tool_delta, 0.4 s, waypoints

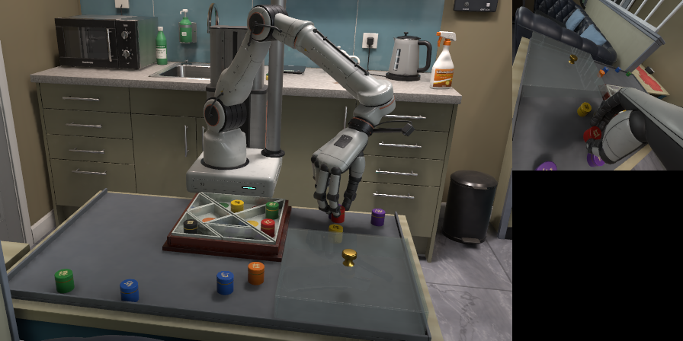R 221 518 1115, 0 100 0, -77 0 -63, 26, tips 22 42 177, 34 89 178, 9 90 178, -14 58 85, -30 57 77. Base. Camera 1363, 1 36 93, 100 -2 0

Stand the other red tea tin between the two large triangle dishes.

R444539447500500500485t500511497i499497500m500495498r499502495l500501496
